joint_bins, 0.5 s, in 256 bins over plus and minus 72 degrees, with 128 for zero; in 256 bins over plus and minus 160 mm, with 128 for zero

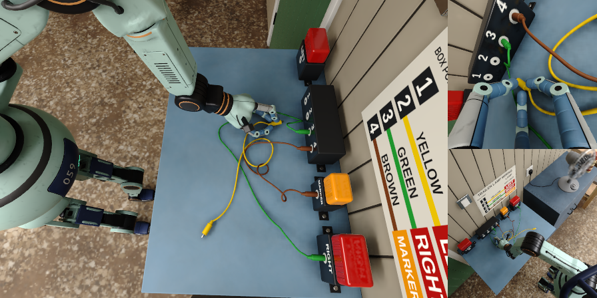R joints -20 52 108 -156 48 -9, 618 158 17, 86 0 -52, -52 -1 -86, 16, tips 0 -17 146, 14 7 145, -13 6 145. Torso joints 285. Base. Camera 491 -191 628, -1 39 -92, 100 3 0

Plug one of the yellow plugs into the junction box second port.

128 129 128 128 128 128 6 128 129 128 126 127 127 130 126 127 128 128 128 128
